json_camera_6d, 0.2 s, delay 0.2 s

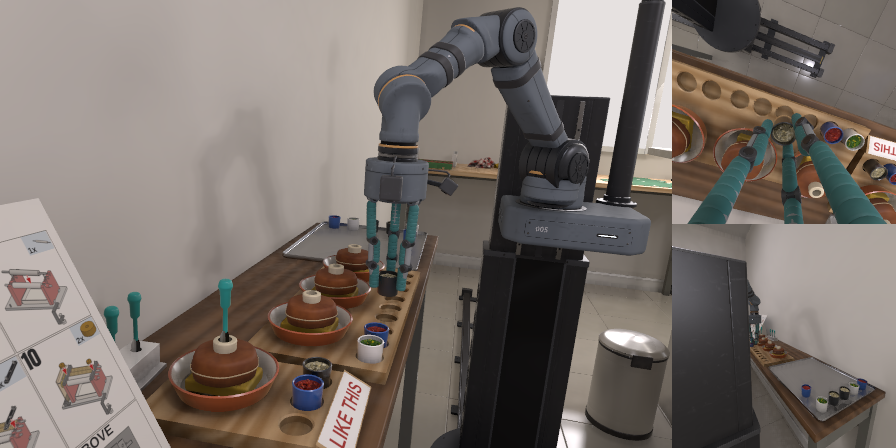R 89 91 844, -5 97 23, 73 19 -66, 36. Base. Camera 359, 5 -97 -22
{"arm": {"position": [0.089, 0.091, 0.844], "rotation": [0.680, -0.135, 0.720, 0.731, 0.187, -0.656], "gripper": 0.036}, "base": [0.000, 0.000, 0.000]}

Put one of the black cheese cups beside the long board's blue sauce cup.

{"arm": {"position": [0.075, 0.123, 0.799], "rotation": [0.679, -0.125, 0.723, 0.732, 0.184, -0.656], "gripper": 0.033}, "base": [0.000, 0.000, 0.000]}
